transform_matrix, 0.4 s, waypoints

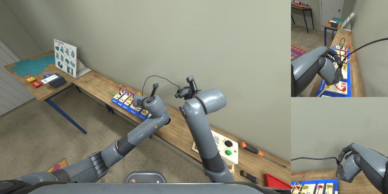R 501 -178 235, 46 55 -70, 64 -75 -16, 0, tips 17 36 107, 25 57 109, 6 45 64, -14 43 57. L 539 18 154, 68 -22 -70, -17 -98 14, 0, tips 16 -36 108, 25 -56 109, 6 -46 63, -14 -43 56. Base. Head 0 48. Camera 129 0 621, 67 0 -74, 0 -100 0
right matrix: 0.608 0.645 0.464 0.501 0.374 -0.748 0.549 -0.178 0.701 -0.160 -0.695 0.235; gripper: 0.000; thumb: 0.017 0.036 0.107; index: 0.025 0.057 0.109; middle: 0.006 0.045 0.064; ring: -0.014 0.043 0.057
left matrix: 0.712 -0.172 0.681 0.539 -0.027 -0.976 -0.218 0.018 0.702 0.137 -0.699 0.154; gripper: 0.000; thumb: 0.016 -0.036 0.108; index: 0.025 -0.056 0.109; middle: 0.006 -0.046 0.063; ring: -0.014 -0.043 0.056
base: 0.000 0.000 0.000
head: -0.001 0.836

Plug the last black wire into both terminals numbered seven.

right matrix: 0.611 0.634 0.473 0.518 0.367 -0.757 0.540 -0.143 0.701 -0.157 -0.696 0.229; thumb: 0.020 0.047 0.102; index: 0.024 0.044 0.101; ring: -0.013 0.042 0.056
left matrix: 0.712 -0.163 0.683 0.551 -0.021 -0.977 -0.212 0.029 0.702 0.137 -0.699 0.092; thumb: 0.021 -0.049 0.101; index: 0.024 -0.045 0.103; middle: 0.006 -0.045 0.064; ring: -0.013 -0.042 0.056
base: 0.000 0.000 -0.001
head: -0.005 0.839
